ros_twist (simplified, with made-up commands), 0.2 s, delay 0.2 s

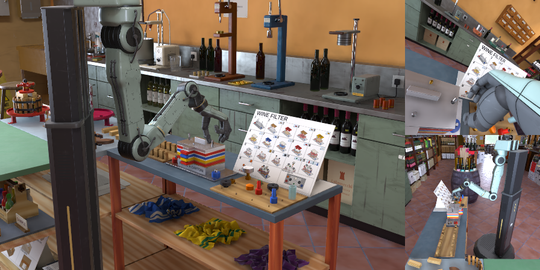R 412 315 165, 3 2 -100, 93 36 4, 36, tips 19 28 148, 31 84 150, 8 84 150, -13 49 79. Base. Camera 353 -1784 763, 0 96 -27, 100 0 -1

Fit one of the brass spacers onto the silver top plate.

twist: {linear: {x: 0.103, y: -0.153, z: -0.151}, angular: {x: 0.00, y: -0.01, z: -0.50}}
gripper: {position: 0.036}
thumb: {thumb_x: 0.000, thumb_y: 0.000, thumb_z: 0.000}
index: {index_x: 0.000, index_y: 0.000, index_z: 0.000}
middle: {middle_x: 0.000, middle_y: 0.000, middle_z: 0.000}
ring: {ring_x: 0.000, ring_y: 0.000, ring_z: 0.000}
cmd_vel: {linear: {x: 0.000, y: 0.000}, angular: {z: 0.00}}
